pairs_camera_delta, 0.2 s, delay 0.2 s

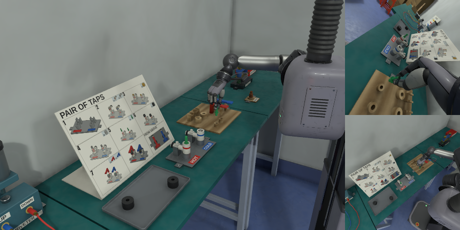R 187 -34 1281, 2 90 44, -74 30 -60, 1, tips 12 27 105, 14 45 106, 5 37 56, -8 35 50. Base. Camera 639, -3 -90 -43

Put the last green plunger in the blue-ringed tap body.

position x=-52 y=+25 z=-86 rotation rx=-1.1 ry=-0.5 rz=+1.0 grip=-1 thumb thumb_x=+1 thumb_y=+9 thumb_z=-3 index index_x=+1 index_y=-3 index_z=-2 middle middle_x=+0 middle_y=+0 middle_z=+0 ring ring_x=+0 ring_y=+0 ring_z=+0 | base forward=+0 left=+0 turn_left=+0.0
